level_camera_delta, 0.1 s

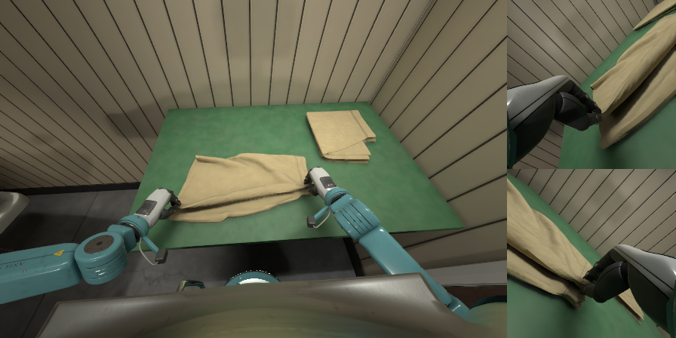R 189 506 303, -6 90 42, -13 -43 90, 2, tips 15 30 124, 21 47 124, 5 46 125. L -242 493 218, 6 92 38, -12 38 -92, 0, tips 15 -36 124, 21 -47 124, 4 -45 124. Base. Head -4 54. Camera 550, 0 81 58, 100 0 0

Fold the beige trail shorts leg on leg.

R500509494502499500498t504533487i497480489m500490494 L499514488501502500501t504468485i497520489m501508495
